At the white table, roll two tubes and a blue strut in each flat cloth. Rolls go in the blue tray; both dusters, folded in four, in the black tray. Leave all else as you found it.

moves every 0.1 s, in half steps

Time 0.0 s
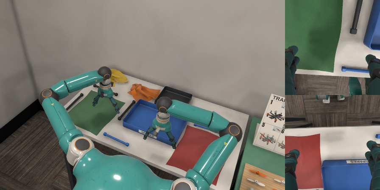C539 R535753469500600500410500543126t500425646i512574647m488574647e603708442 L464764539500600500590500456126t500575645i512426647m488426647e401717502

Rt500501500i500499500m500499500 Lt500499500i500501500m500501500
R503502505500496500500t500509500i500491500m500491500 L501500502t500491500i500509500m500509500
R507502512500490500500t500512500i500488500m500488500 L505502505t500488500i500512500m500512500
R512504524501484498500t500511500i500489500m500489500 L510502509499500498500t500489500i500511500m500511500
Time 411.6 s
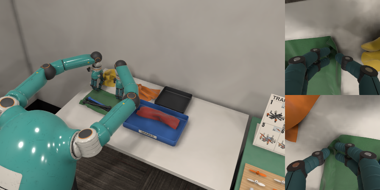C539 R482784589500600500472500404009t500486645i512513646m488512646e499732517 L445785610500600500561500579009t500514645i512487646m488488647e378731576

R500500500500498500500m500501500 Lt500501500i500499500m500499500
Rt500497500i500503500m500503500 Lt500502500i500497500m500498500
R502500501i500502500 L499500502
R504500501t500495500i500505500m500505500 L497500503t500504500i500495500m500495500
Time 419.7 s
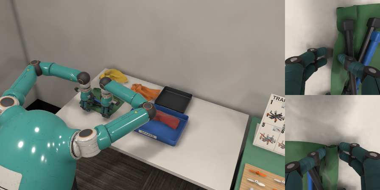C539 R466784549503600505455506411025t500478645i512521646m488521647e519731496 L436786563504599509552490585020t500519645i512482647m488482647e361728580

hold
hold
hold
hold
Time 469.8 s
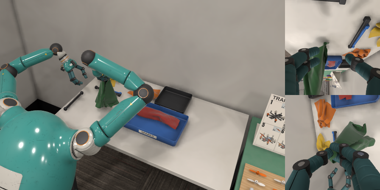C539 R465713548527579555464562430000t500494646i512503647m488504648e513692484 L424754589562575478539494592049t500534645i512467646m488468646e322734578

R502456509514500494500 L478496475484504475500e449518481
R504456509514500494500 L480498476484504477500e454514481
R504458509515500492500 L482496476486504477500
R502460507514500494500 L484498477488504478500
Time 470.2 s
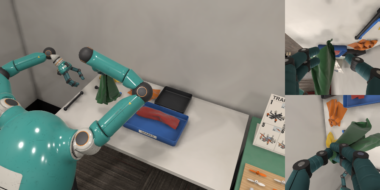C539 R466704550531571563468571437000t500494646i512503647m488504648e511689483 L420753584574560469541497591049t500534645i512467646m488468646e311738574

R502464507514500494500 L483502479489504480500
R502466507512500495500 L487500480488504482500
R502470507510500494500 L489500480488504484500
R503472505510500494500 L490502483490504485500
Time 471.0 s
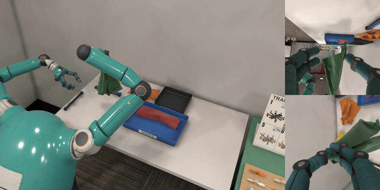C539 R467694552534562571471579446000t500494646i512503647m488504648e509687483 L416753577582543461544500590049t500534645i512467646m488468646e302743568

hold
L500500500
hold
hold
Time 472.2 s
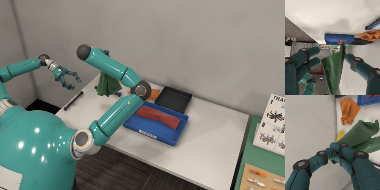C539 R467694552534562571471579445000t500494646i512503647m488504648e509687483 L416753577581543461544500590049t500534645i512467646m488468646e302743568

hold
hold
hold
hold
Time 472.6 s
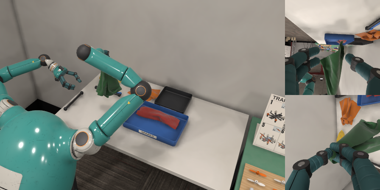C539 R467694552534562571471579445000t500494646i512503647m488504648e509687483 L416753577581543461544500590049t500534645i512467646m488468646e302743568

hold
hold
hold
hold
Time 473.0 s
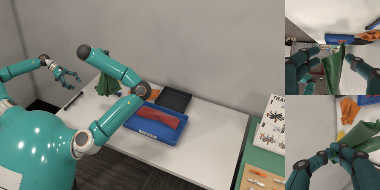C539 R467694552534562571471579445000t500494646i512503647m488504648e509687483 L416753577581543461544500590049t500534645i512467646m488468646e302743568

hold
hold
R503500505 L505496495500494500500t500499500i500501500m500501500
R506500510 L513494491499488498500t500498500
R507500512 L518492487499486498500t500494499i500504499m500504499
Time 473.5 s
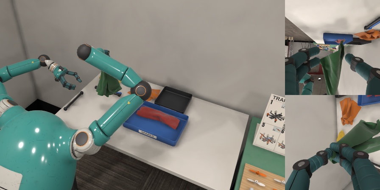C539 R467694553534562571471579445000t500494646i512503647m488504648e509687483 L417752577583542464540500592048t500533645i512468646m488468646e301742568

R508500515 L518492487501484498500t500499500i500501500m500501500
R510500517 L521490485501482498500t500496500i500503500m500503500
R510500517 L523490484498480499500t500501501i500500501m500500501
R510500517 L525490484498478499500
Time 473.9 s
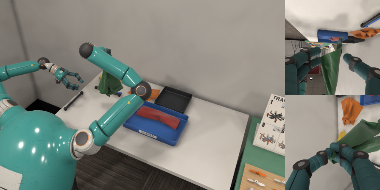C539 R469694557534562571471579445000t500494646i512503647m488504648e510688484 L422751574588541475527500596042t500529645i512470646m488470646e300739567

R511502520 L525488484501476498500
R510502522e498498501 L528488483501476498500t500501500
R510500522 L530486482499476498500
R513498520 L530486482499474498500
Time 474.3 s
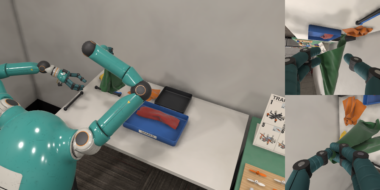C539 R471694561534562571471579445000t500494646i512503647m488504648e510688484 L428748570591540491510500599044t500531646i512470647m488470647e301732567

R512502522 L530488482499474498500
R512500524501502498500 L532488484501474498500
R512500524 L532488484501472498500
R512500524 L534486485501470496500
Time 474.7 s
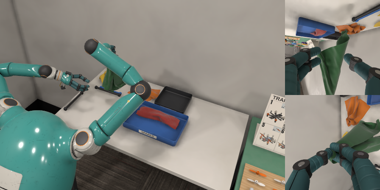C539 R474694566535561571471579446000t500494646i512503647m488504648e509689486 L434746567592539506494500600044t500531646i512470647m488470647e307730571

R514500523 L535484487501472496500
R514500523 L535484487499472496500e576518534
R512502522 L533486487499472498500
R512500522 L530488488501474498500e592524528
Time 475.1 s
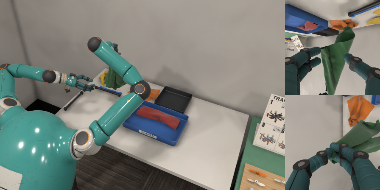C539 R477694571535561571471579446000t500494646i512503647m488504648e509691488 L442742564589537527471500596044t500531646i512470647m488470647e322734578

R510500522 L532490488501474498500e599532526
R510500522 L532490490501474498500e607534518
R511500520 L530490490501476498500e601526510
R512500518 L528492489501478498500e597526503
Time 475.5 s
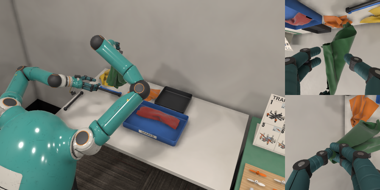C539 R479694575535561571471579446000t500494646i512503647m488504648e508691490 L448740562584536541456500590044t500531646i512470647m488470647e344740582

R510500517 L526492491501478498500e592524497
R508500517 L525492493500480500500e580512496
R508500515 L523492494500482500500
R507500512 L520494495501484498500
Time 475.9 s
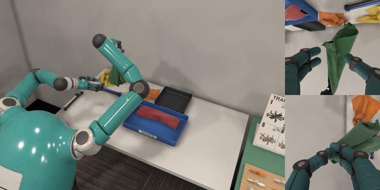C539 R481694579535561571471579446000t500494646i512503647m488504648e508692491 L454738560576535554442500582044t500531646i512470647m488470647e361743581

R505500512 L516496494501486498500
L509498496
hold
R500500500
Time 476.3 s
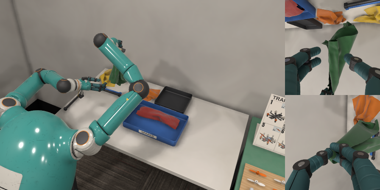C539 R482694581535561571471579446000t500494646i512503647m488504648e508692492 L456737560573534559437501578044t500531646i512470647m488470647e367742579

L500500500
hold
hold
hold
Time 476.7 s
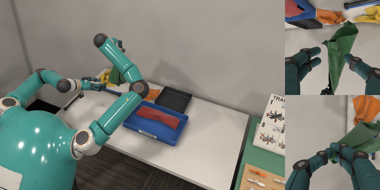C539 R482694581535561571471579446000t500494646i512503647m488504648e508692492 L456737560573534559437501578044t500531646i512470647m488470647e367742579

hold
hold
hold
hold
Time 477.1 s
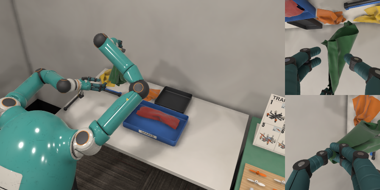C539 R482694581535561571471579446000t500494646i512503647m488504648e508692492 L456737560573534559437501578044t500531646i512470647m488470647e367742580

hold
hold
hold
hold
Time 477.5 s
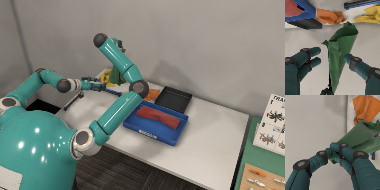C539 R482694581535561571471579446000t500494646i512503647m488504648e508692492 L456737560573534559437501578044t500531646i512470647m488470647e367742580

hold
hold
hold
hold
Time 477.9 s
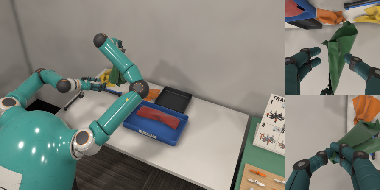C539 R482694581535561571471579446000t500494646i512503647m488504648e508692492 L456737560573534559437501578044t500531646i512470647m488470647e367742580

hold
hold
hold
hold
hold
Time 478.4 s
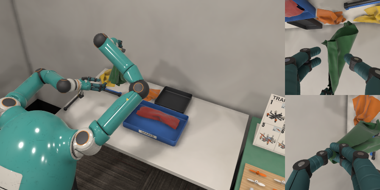C539 R482694581535561571471579446000t500494646i512503647m488504648e508692492 L456737560573534559437501578044t500531646i512470647m488470647e367742580

hold
hold
hold
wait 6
R495500503 L501500502505498505500t500498500i500502500m500502500
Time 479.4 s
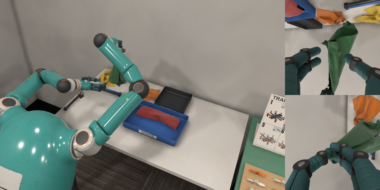C539 R482694581535561571471579446000t500494646i512503647m488504648e508692492 L456737560573534559437500578044t500531646i512470647m488470647e367742580

R491500504 L503500503509498513500t500497499i500503499m500503499
R488500505 L505500505512498518500t500499500i500501500m500501500
R488500507 L505502505512498518500t500499500i500501500m500501500
R485500508 L505502505513498520500
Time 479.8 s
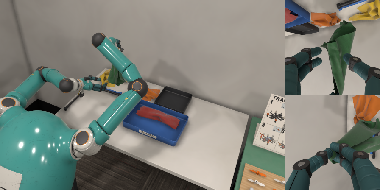C539 R479694582535561571471579446000t500494646i512503647m488504648e506692493 L457738561568538563437485576041t500529645i512471647m488472647e370738579

R483500508 L507502506515498521500
R483500508 L507502506516498523500e516466494
R483500508 L507504506516498525500
R481500509 L506504508518498526500
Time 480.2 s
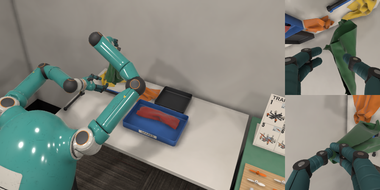C539 R476694584535561571471579446000t500494646i512503647m488504648e504691496 L458739563560541569440465572040t500529645i512472647m488472647e374731577

R481500509 L506504508520496526500e520456489
R481500509 L508502509519496528500e518440487
R479500509 L509502507519496528500e517440484
R478498510 L509504507519498528500e518442480
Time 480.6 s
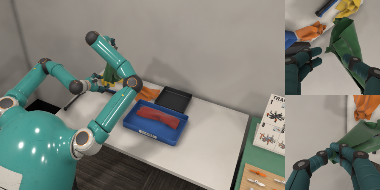C539 R472694586535561571471579446000t500494646i512503647m488504648e500691498 L459739565551541576447446565040t500529645i512472647m488472647e378721574

R478500510 L508504509518498530500e517440478
R478498510 L508502509518498530500e520440473
R478502510 L509504507519496528500e525448470
R478498510500498500500 L508504509521496529500e524446467
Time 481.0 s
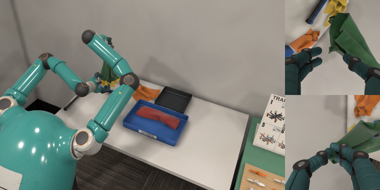C539 R467694588535561571471579446000t500494646i512503647m488504648e497690501 L461740567540539583459427554040t500529645i512472647m488472647e383708569

R480500511 L506504508519498528500e524452465
R481500509 L507504506519498528500e524458465
R481500509 L509506507519496528500e528472468
R481500509 L508504509518496526500
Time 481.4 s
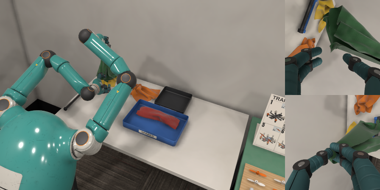C539 R462694591535562571472579445000t500494646i512503647m488504648e493689504 L462741569529532590477411539040t500529645i512472647m488472647e388700562

R483500510 L506504508516498525500
R481500509 L506504508516498525500
R483500508 L505504505514498523500
R486500506 L505504505515498521500
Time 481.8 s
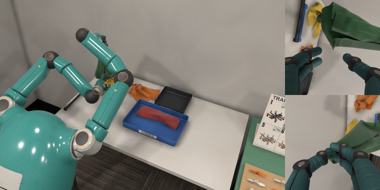C539 R459694592535561571472579445000t500494646i512503647m488504648e490689506 L463742570523527593492405530040t500529645i512472647m488472647e393699558

R486500506 L505504505513498518500
R488500505 L505504505512498516500
R490500506 L503502503509498513500
L501502502506498508500
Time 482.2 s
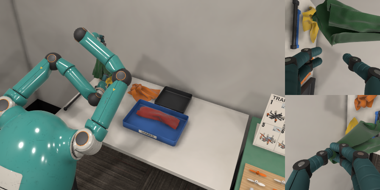C539 R456694594535561571472579445000t500494646i512503647m488504648e487689507 L464742572519521596504402520040t500529645i512472647m488472647e397699555

hold
L500500500
hold
hold
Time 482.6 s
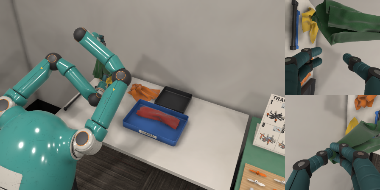C539 R456694594535561571472579445000t500494646i512503647m488504648e487688507 L464742572518520596504402520040t500529645i512472647m488472647e397699554

hold
hold
hold
hold
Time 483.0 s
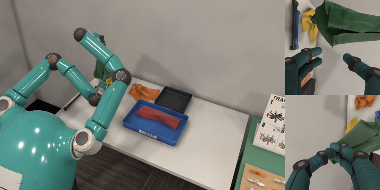C539 R456694594535561571472579445000t500494646i512503647m488504648e487689507 L464742572518520596504402520040t500529645i512472647m488472647e397699554

hold
hold
hold
hold
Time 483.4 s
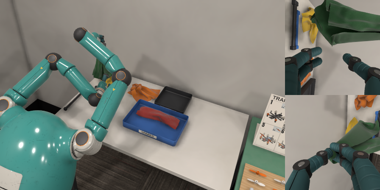C539 R456694594535561571472579445000t500494646i512503647m488504648e487689507 L464742572518520596504402520040t500529645i512472647m488472647e397699554

hold
hold
hold
hold
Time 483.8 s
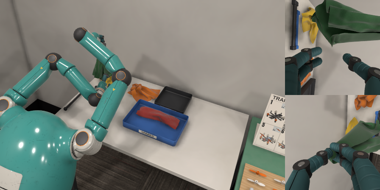C539 R456694594535561571472579445000t500494646i512503647m488504648e487689507 L464742572518520596504402520040t500529645i512472647m488472647e397699554

hold
hold
hold
hold
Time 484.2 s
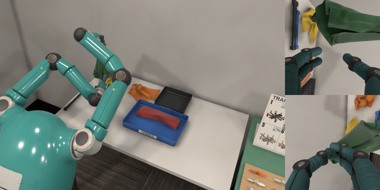C539 R456694594535561571472579445000t500494646i512503647m488504648e487689507 L464742572518520596504402520040t500529645i512472647m488472647e397699554

hold
hold
hold
hold
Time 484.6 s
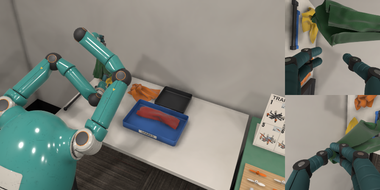C539 R456694594535561571472579445000t500494646i512503647m488504648e487689507 L464742572518520596504402520040t500529645i512472647m488472647e397699554

hold
hold
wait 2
L498504508t500498500i500502500m500501500
L496508515t500495499i500504499m500504499
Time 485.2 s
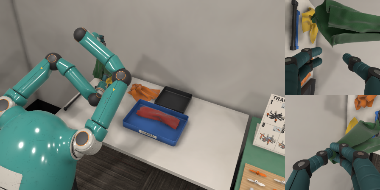C539 R456694594535561571472579445000t500494646i512503647m488504648e487689507 L464743573518520596504402520038t500528645i512473647m488472647e397699555

L494510521t500499500i500501500m500501500
L493510525t500496499i500504499m500504499
L496510528t500499500i500501500m500500501
L496510528t500496500i500503500m500503500
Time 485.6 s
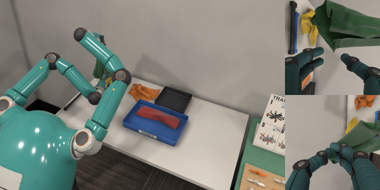C539 R456694594535561571472579445000t500494646i512503647m488504648e487689507 L463745578518520596504402520032t500525645i512475646m488475646e395701557

L498508530t500501501i500500501m500500501
L498508530e489500509
L499508531m500499500e490498507
L500506529
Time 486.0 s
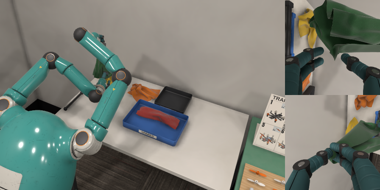C539 R456694594535561571472579445000t500494646i512503647m488504648e487688507 L462747585518520596504402520033t500525646i512475647m488475647e392701559

L501506525t500501500
L503504520
L501502511
hold
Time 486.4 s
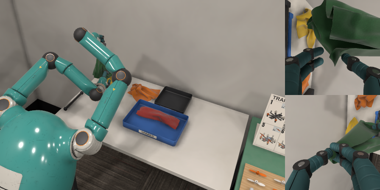C539 R456694594535561571472579445000t500494646i512503647m488504648e487688507 L463748588518520596504402520034t500526646i512475647m488475647e391702561

hold
L497498497t500497500i500503500m500503500
L493498494t500495499i500504499m500503499
L492498491t500497500i500504500m500503500
L492498491t500496499i500503499m500503499
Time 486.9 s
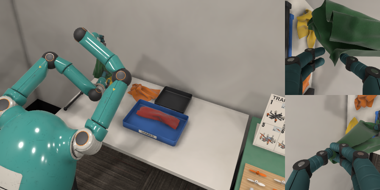C539 R456694594535561571472579445000t500494646i512503647m488504648e487688507 L462747587518520596504402520028t500523645i512478647m488477646e391701561

Lt500488496i500509497m500509498
L498500499t500499500i500501500m500501500
Lt500494498i500505499m500504499
Lt500502502i500500501m500500501
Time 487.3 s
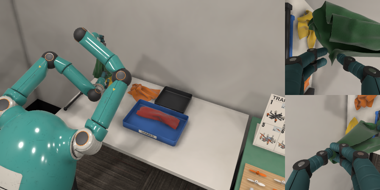C539 R456694594535561571472579445000t500494646i512503647m488504648e487688507 L461747587518520596504402520018t500517644i512483646m488482645e390701561

Lt500499501i500503501m500502501
Lt500499502i500502501m500502501
Lt500497501i500503501m500503501
Lt500496500i500504500m500504500
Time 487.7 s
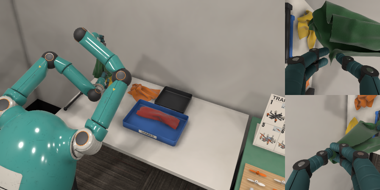C539 R456694594535561571472579445000t500494646i512503647m488504648e487688507 L461747587518520596504402520013t500515645i512485647m488484646e390701561

Lt500495500i500505500m500505500
Lt500495500i500505500m500505500
Lt500496500i500505500m500505500
Lt500495500i500505500m500505500
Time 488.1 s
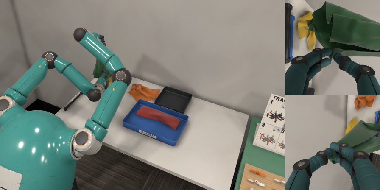C539 R456694594535561571472579445000t500494646i512503647m488504648e487688507 L461747587518520596504402520001t500509645i512491647m488490647e390701561

Lt500495500i500505500m500505500
Lt500495500i500505500m500505500
Lt500495500i500505500m500505500
Lt500495500i500506500m500505500
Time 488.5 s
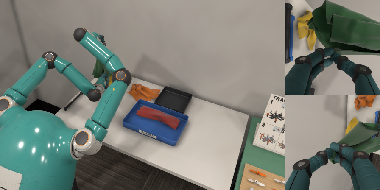C539 R456694594535561571472579445000t500494646i512503647m488504648e487688507 L461747587518520596504402520000t500506647i512494648m488494648e390701561

Lt500498499i500506499m500507499
Lt500487493i500512494m500510495
Lt500477487i500519490m500518491
Lt500470481i500524486m500522487
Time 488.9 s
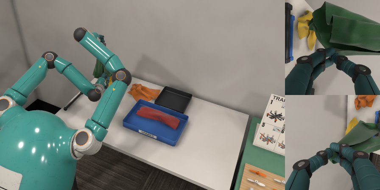C539 R456694594535561571472579445000t500494646i512503647m488504648e487688507 L461747587518520596504402520000t500504646i512497648m488496647e390701561

Lt500472483i500523487
hold
L500500500
Lt500483488i500513492m500514492
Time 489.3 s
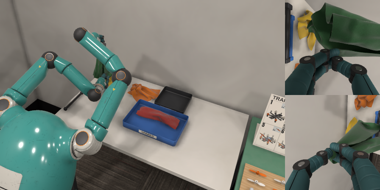C539 R456694594535561571472579445000t500494646i512503647m488504648e487688507 L461747587518520596504402520000t500495642i512505643m488504643e390701561

Lm500512493
Li500514492
Lt500484489m500513493
hold
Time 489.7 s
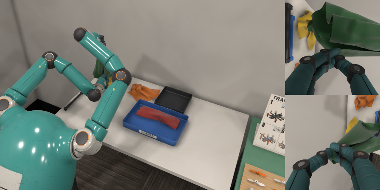C539 R456694594535561571472579445000t500494646i512503647m488504648e487688507 L461747586518520596504402520000t500493641i512505644m488504643e390701561

Lt500485490
hold
hold
Lt500484489
